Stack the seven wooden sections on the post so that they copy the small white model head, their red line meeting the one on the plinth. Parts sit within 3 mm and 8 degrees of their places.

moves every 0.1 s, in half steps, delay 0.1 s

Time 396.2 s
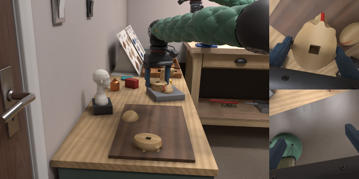C518 R583532639500600500515500599110e704513648 L523578517500600499416500446079e571508401

L523450556500432500500e512474574
L523450556500432500500e514476573
L520452554501434502500e515478571
L522454554503434501500e516478573
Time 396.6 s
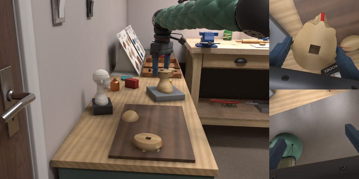C518 R583532639500600500515500599110e704513647 L528568530500600499452499413079e575500413

L520452554502432499500e519478576
L524452559500432500500e522482583
L527450569500436500500e525486593
L532454584501446502500e527494605
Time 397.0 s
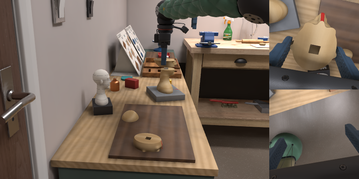C518 R583532639500600500515500599110e704513647 L532559542500600499498499400079e581493426

L532462590501460502500e528502611
L530474578501478502500e524512597
L522484554502490499500e516520573
L512492523
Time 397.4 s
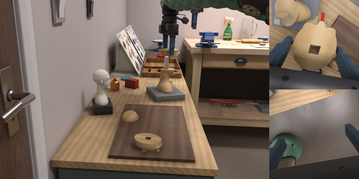C518 R583532639500600500515500599110e704513647 L539553559500600499523499403079e586491442

hold
hold
hold
hold
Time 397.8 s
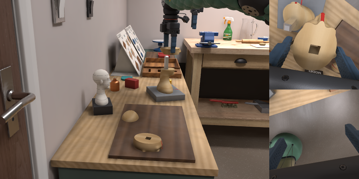C518 R583532639500600500515500599110e704513647 L539552561500600500523500403079e586492442

hold
L502496499
hold
hold
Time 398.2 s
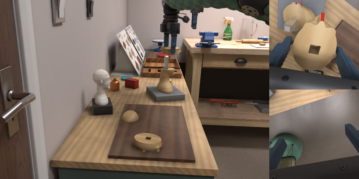C518 R583532639500600500515500599110e704513647 L539552562500600500523500403079e586492443

hold
L501500516
L497504537
L497510554501500502500
